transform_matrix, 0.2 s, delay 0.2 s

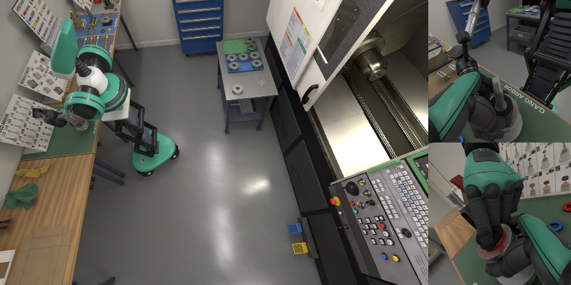R 396 -11 76, -31 88 -37, 94 33 0, 70, tips 15 6 124, 21 90 126, 4 91 125, -13 91 122, -27 88 110. L 395 -17 124, -43 27 -86, 52 85 1, 29, tips 15 -15 125, 16 -74 125, 7 -45 63, -10 -43 56, -22 -42 51. Base. Camera -684 943 1361, -4 -43 -90, -99 13 -2
right matrix: -0.120 0.944 -0.309 0.396 0.350 0.331 0.876 -0.011 0.929 -0.003 -0.370 0.076; gripper: 0.070; thumb: 0.015 0.006 0.124; index: 0.021 0.090 0.126; middle: 0.004 0.091 0.125; ring: -0.013 0.091 0.122; little: -0.027 0.088 0.110
left matrix: -0.738 0.521 -0.428 0.395 0.447 0.854 0.269 -0.017 0.505 0.007 -0.863 0.124; gripper: 0.029; thumb: 0.015 -0.015 0.125; index: 0.016 -0.074 0.125; middle: 0.007 -0.045 0.063; ring: -0.010 -0.043 0.056; little: -0.022 -0.042 0.051
base: 0.000 0.000 0.000

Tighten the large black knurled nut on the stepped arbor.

right matrix: -0.116 0.943 -0.311 0.396 0.351 0.332 0.876 -0.012 0.929 -0.007 -0.369 0.077; gripper: 0.055; thumb: 0.018 0.023 0.123; index: 0.020 0.083 0.126; middle: 0.004 0.088 0.125; ring: -0.012 0.088 0.122; little: -0.027 0.090 0.109
left matrix: -0.759 0.481 -0.439 0.395 0.411 0.877 0.251 -0.018 0.505 0.010 -0.863 0.126; gripper: 0.030; thumb: 0.015 -0.014 0.125; index: 0.016 -0.075 0.125; ring: -0.010 -0.042 0.056; little: -0.022 -0.042 0.050
